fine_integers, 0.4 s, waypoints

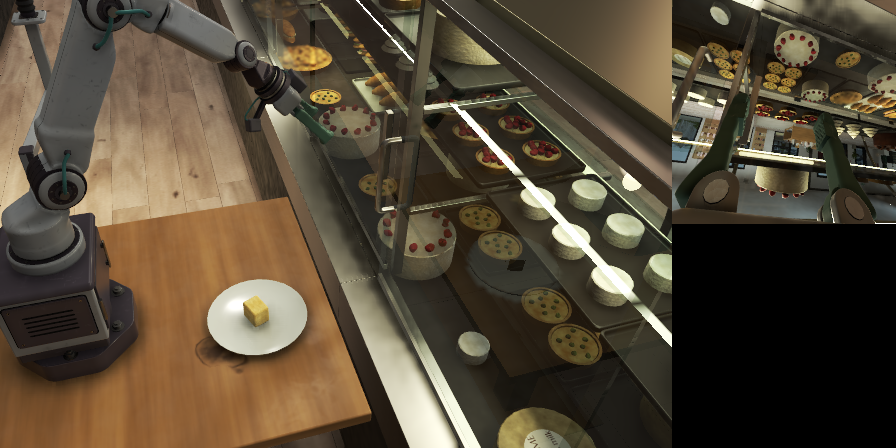R 521 128 1027, 66 7 -75, -7 100 3, 80. Camera 245 -871 1632, 24 73 -64, 96 -29 2
52102,12802,102690,-644,24122,669,7953

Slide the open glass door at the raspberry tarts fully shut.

50639,12911,103162,-759,24167,821,10000
